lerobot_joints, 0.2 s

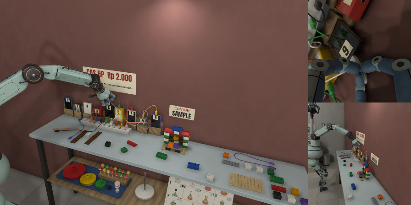R joints 48 49 57 40 43 -59, 575 -514 186, 60 -12 -79, 78 -15 61, 4, tips 0 -8 130, 9 5 131, -9 7 130. Torso joints 282. Base. Camera -843 -1049 829, 91 13 -39, 16 -99 4
{"j1.pos": 48.2, "j2.pos": 49.1, "j3.pos": 57.4, "j4.pos": 39.9, "j5.pos": 42.9, "j6.pos": -59.1, "grip.pos": 3, "thumb_x.pos": 0.0, "thumb_y.pos": -7.9, "thumb_z.pos": 129.5, "index_x.pos": 9.2, "index_y.pos": 5.5, "index_z.pos": 130.7, "middle_x.pos": -9.1, "middle_y.pos": 6.7, "middle_z.pos": 130.5, "t1.pos": 281.6, "forward.pos": 0.0, "left.pos": 0.0, "turn_left.pos": 0.0}

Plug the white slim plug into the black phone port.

{"j1.pos": 48.1, "j2.pos": 49.8, "j3.pos": 56.9, "j4.pos": 39.9, "j5.pos": 42.9, "j6.pos": -59.1, "grip.pos": 0, "thumb_x.pos": 0.0, "thumb_y.pos": -7.4, "thumb_z.pos": 130.0, "index_x.pos": 4.7, "index_y.pos": 3.0, "index_z.pos": 128.1, "middle_x.pos": -5.1, "middle_y.pos": 2.8, "middle_z.pos": 128.4, "t1.pos": 281.4, "forward.pos": 0.1, "left.pos": 0.1, "turn_left.pos": 0.0}
